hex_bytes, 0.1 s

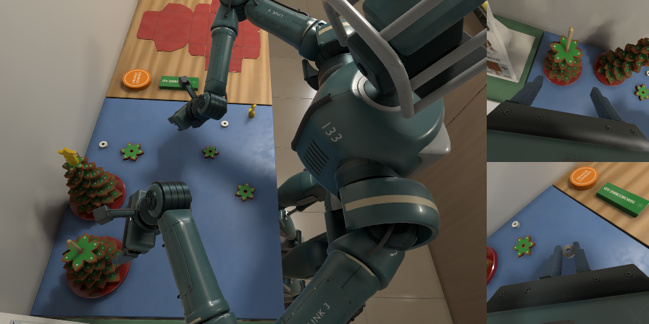R -163 742 644, -58 70 41, 57 0 82, 22. L -217 658 231, -58 82 -3, -6 0 100, 92. Base. Camera 829, 5 84 55, 100 -6 0

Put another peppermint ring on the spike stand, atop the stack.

8396C97728B37FF74ADB86D985A7A882C7FB7CC2B0800800800
